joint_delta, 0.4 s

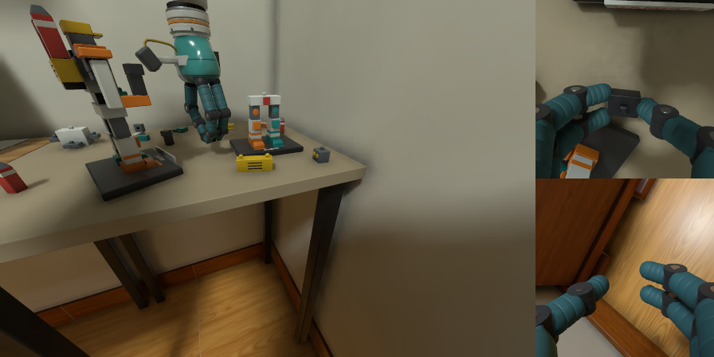R joints 41 -11 146 43 86 23 88, -127 -243 275, -62 -1 -78, 52 74 -42, 25, tips 0 -22 145, 12 21 147, -12 21 147. L joints 138 49 -118 94 -65 60 104, 537 98 825, 1 0 -100, 72 69 0, 19, tips 0 18 144, 12 -19 145, -12 -18 145. Torso joints 370. Base. Head -3 29. Camera 184 -4 918, 87 -4 -49, -4 -100 0

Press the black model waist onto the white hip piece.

R500500500500500500500501t500501500i500500500m500500500 L518507582466518601212485t500485494i500514496m500513496 B500500500
